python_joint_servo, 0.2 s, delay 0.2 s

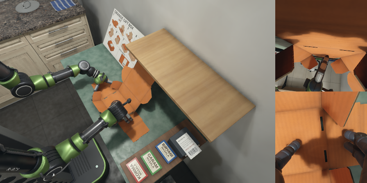R joints -9 -1 94 34 -76 87, 512 -107 24, 28 -8 -96, 3 -100 9, 81, tips 0 -48 145, 12 50 147, -12 50 146. L joints 7 -1 79 62 -53 162, 489 86 14, -7 -79 -62, 100 -5 -4, 126, tips 0 101 128, 12 -102 129, -12 -102 129. Torso joints 788. Base. Camera 349 -474 925, 30 44 -85, 83 -55 1
right.servo_j([-0.160, -0.020, 1.641, 0.594, -1.318, 1.522])
right.gripper.move(0.081)
right.move_thumb(0.000, -0.048, 0.145)
right.move_index(0.012, 0.050, 0.147)
right.move_middle(-0.012, 0.050, 0.146)
left.servo_j([0.123, -0.026, 1.381, 1.077, -0.922, 2.834])
left.gripper.move(0.126)
left.move_thumb(0.000, 0.101, 0.128)
left.move_index(0.012, -0.102, 0.129)
left.move_middle(-0.012, -0.102, 0.129)
torso.move(0.788)
base.move(0.000, 0.000, 0.000)

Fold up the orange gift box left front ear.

right.servo_j([-0.174, -0.018, 1.625, 0.570, -1.308, 1.531])
right.gripper.move(0.092)
right.move_thumb(0.000, -0.059, 0.145)
right.move_middle(-0.012, 0.051, 0.147)
left.servo_j([0.146, -0.029, 1.354, 1.304, -0.908, 2.793])
left.move_thumb(0.000, 0.104, 0.125)
base.move(0.000, 0.000, -0.001)
